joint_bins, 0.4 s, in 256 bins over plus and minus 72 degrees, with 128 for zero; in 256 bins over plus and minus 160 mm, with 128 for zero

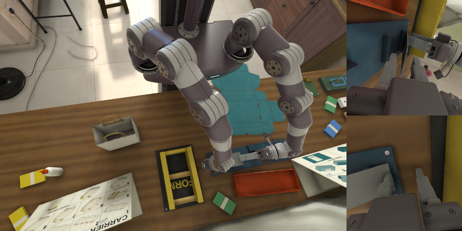R joints -27 71 24 53 0 32 27, 491 34 24, 1 1 -100, 0 -100 -1, 44. L joints 26 92 17 35 -125 -84 122, 493 198 68, -1 -91 -41, 1 -41 91, 30. Torso joints 830. Base. Camera 483 -216 907, -30 13 -94, 19 98 8

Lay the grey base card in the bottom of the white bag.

128 128 128 128 128 128 128 119 128 127 129 129 128 129 127 59 128 128 128 128
